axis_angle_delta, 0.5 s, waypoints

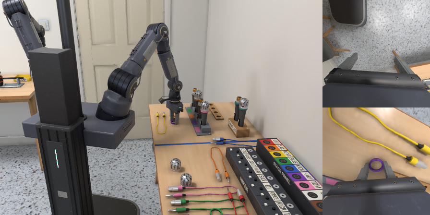R 387 -381 13, 0 0 -100, 69 72 0, 42. L 337 427 287, 0 0 -100, 0 100 0, 110. Base. Camera -1109 -692 734, 89 23 -38, 25 -97 0

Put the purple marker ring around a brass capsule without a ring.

right position: 0.4 -1.8 9.2; gripper: 3.1
left position: 0.0 0.0 0.0
base: 0.0 0.0 0.0
